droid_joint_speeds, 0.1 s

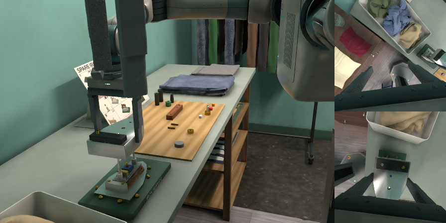R joints 93 9 -101 93 -88 79 9, 572 54 187, 0 0 -100, 96 -27 0, 114. L joints 135 75 -105 110 -69 112 -112, 444 480 470, 0 0 -100, 50 -86 0, 128. Torso joints 781. Base. Camera 338 871 565, 11 -93 -35, -99 -10 -4

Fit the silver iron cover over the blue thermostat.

[-0.05, -0.01, -0.04, -0.01, -0.05, -0.04, 0.01, 0.20, 0.00, 0.00, 0.00, 0.00, 0.00, 0.00, 0.00, 0.00, -0.001, 0.000, 0.000, 0.00]
